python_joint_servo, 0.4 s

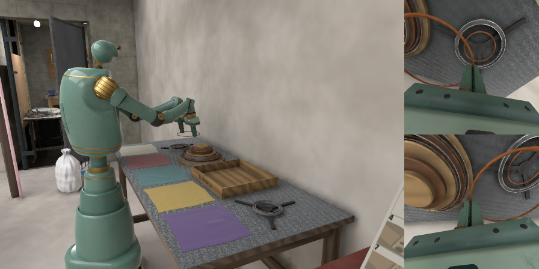R joints 56 -3 -30 60 58 -118 57, 601 -81 133, 18 2 -98, -18 98 -1, 4. L joints 47 -14 -15 67 39 -128 75, 573 68 132, 18 4 -98, -19 98 0, 4. Torso joints 381. Base. Camera -154 -1735 540, 43 88 -22, 90 -44 -1
right.servo_j([0.972, -0.049, -0.524, 1.045, 1.012, -2.064, 1.001])
right.gripper.move(0.004)
left.servo_j([0.824, -0.251, -0.255, 1.176, 0.689, -2.234, 1.309])
left.gripper.move(0.004)
torso.move(0.381)
base.move(0.000, 0.000, 0.000)

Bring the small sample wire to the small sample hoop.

right.servo_j([0.971, -0.047, -0.522, 1.048, 1.015, -2.063, 0.999])
right.gripper.move(0.000)
left.servo_j([0.828, -0.254, -0.258, 1.169, 0.686, -2.230, 1.313])
left.gripper.move(0.000)
base.move(0.000, 0.058, 0.026)
